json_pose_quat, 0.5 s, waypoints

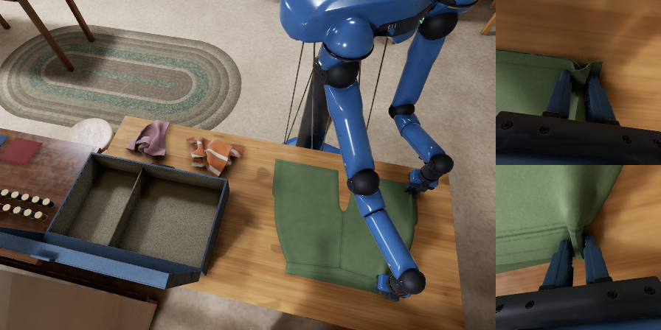R 670 -345 15, 0 0 -100, 73 68 0, 20. L 444 38 15, 0 0 -100, 75 67 0, 23. Base. Camera 528 -805 1170, -42 24 -88, 52 85 -1
{"right": {"position": [0.670, -0.345, 0.015], "rotation": [0.001, 0.401, 0.916, -0.001], "gripper": 0.020}, "left": {"position": [0.444, 0.038, 0.015], "rotation": [0.000, -0.409, -0.913, 0.001], "gripper": 0.023}, "base": [0.000, 0.000, 0.000]}

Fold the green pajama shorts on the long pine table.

{"right": {"position": [0.663, -0.352, 0.010], "rotation": [-0.001, 0.401, 0.916, 0.001], "gripper": 0.007}, "left": {"position": [0.437, 0.033, 0.011], "rotation": [0.001, -0.410, -0.912, 0.001], "gripper": 0.006}}
